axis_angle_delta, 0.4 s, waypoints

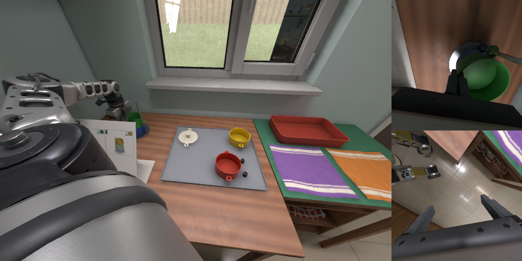R 330 -240 1075, 0 0 -100, 100 0 0, 110. L 231 722 890, 1 0 -100, 87 49 1, 4. Base. Head 45 40. Camera 100 60 1321, 54 54 -64, 71 -71 0

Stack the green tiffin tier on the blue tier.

right position: 0.0 0.0 0.0
left position: 0.0 0.0 0.0; rotation: -0.38 0.89 -0.23 0.1; gripper: 2.0
base: 0.0 0.0 0.0
